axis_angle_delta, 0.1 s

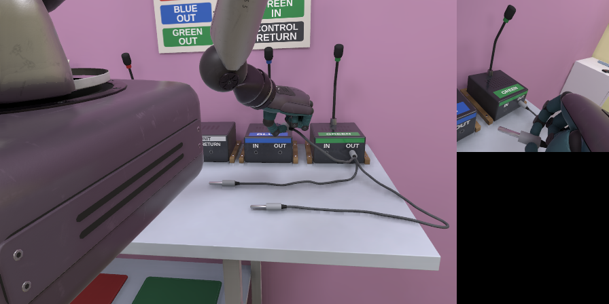R 592 -107 121, 46 0 -89, 53 -81 27, 1, tips 18 34 106, 19 57 108, 7 45 63, -10 43 56, -22 42 51. Base. Camera -139 -214 328, 90 30 -32, 30 -95 -5

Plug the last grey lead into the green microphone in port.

position: 2.1 -4.4 -3.0; rotation: 0.36 0.07 -0.93 16.6; gripper: 0.0; thumb: 0.2 1.8 -1.0; index: 0.2 -1.6 -1.1; middle: 0.0 0.0 0.0; ring: 0.0 -0.1 0.0; little: 0.0 0.0 0.0
base: 0.0 0.0 0.0
